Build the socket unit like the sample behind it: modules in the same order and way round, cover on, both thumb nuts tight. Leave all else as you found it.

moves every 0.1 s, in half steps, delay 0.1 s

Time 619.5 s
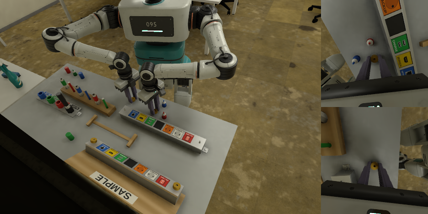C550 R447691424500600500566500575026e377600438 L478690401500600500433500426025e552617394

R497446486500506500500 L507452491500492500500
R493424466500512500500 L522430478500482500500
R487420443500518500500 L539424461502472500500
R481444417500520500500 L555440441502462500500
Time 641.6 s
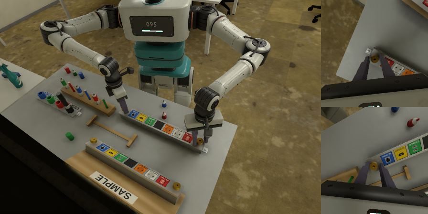C550 R441678398500600499565499424036e379593437 L528678349500600499406500466036e581609402

R500502500500384500500e500504500 L500500502502384502500
R500500500500384500500 L500500500500384502500
R500498500500384502500 L502500500500384500500e500498500
R498500500498384502500 L500500500500384500500
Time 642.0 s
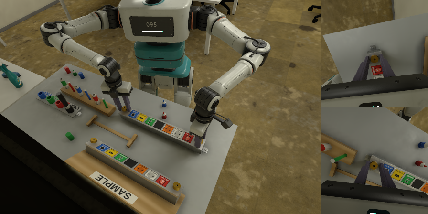C550 R441678398500600499600500501036e378594437 L528678349500600499466499406036e581610402

R500500500498384500500 L500500500500384500500
R500502502500392500464 L500500502502392500464
R500500500500432500500 L500500500502432500500
R500500498500476500500 L500502500500476500500
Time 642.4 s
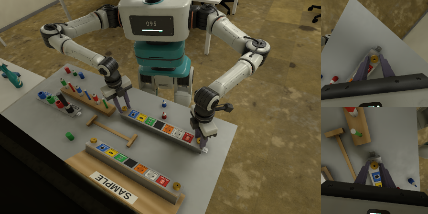C550 R441678398501600499574500567036e378595437 L528678349500600500537500407036e581610402

hold
L500500500
R500500500
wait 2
R500500500500548500500 L500500500500548500500
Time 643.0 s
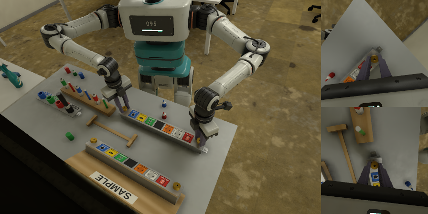C550 R441678398501600499573500568026e378595437 L528678349500600500538500408026e581610402

R500500500500596500500e504490500 L500500500500598500500
R500500500500614500500 L500500500500616500500e500494500
R502500500502616500500 L500500500500616500500
R502500502502616500500 L500500500500616500500
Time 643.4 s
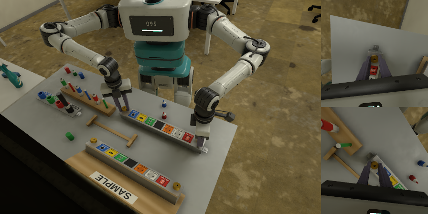C550 R441678398500600499600500496026e378593437 L528678349500600500461500408026e581610402

R504500502500616498500 L500500500500616500500
R504500502500616498500 L500500500498616500500
R506500500500616498500e506490500 L500500500498616500500
R506500500500616498500 L500500502500616500500e502492500
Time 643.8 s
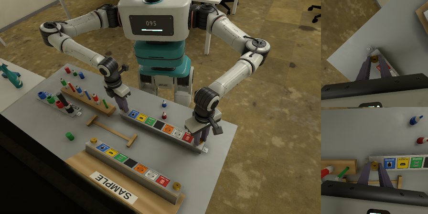C550 R440678398500600499569499428026e378593437 L528678349500600499408500461026e581610402

R506500500500616498500 L500500502500616500500
R508500497500616498500 L500500502500616500500
R508500497500616498500 L502500502500618500500
R508500495498616496500e502490500 L502500502500618498500
